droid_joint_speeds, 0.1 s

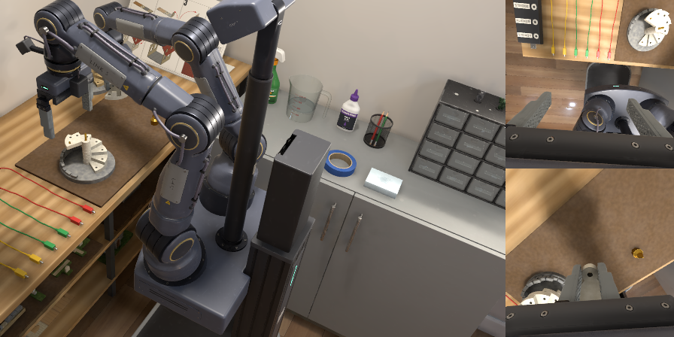R joints -49 40 -65 79 16 78 21, 504 -197 1027, 0 -1 -100, -54 -84 0, 23. L joints -111 22 -114 75 0 113 -5, 302 218 1246, 0 0 -100, 0 -100 0, 110. Torso joints 462. Base. Camera -359 936 1983, 24 -71 -66, -89 -43 14

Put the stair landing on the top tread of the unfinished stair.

[-0.61, 0.28, -0.33, 0.20, 0.43, 0.02, 1.36, 1.00, -0.02, 0.01, -0.02, 0.04, 0.00, -0.03, 0.00, 0.00, 0.009, 0.000, 0.000, 0.00]
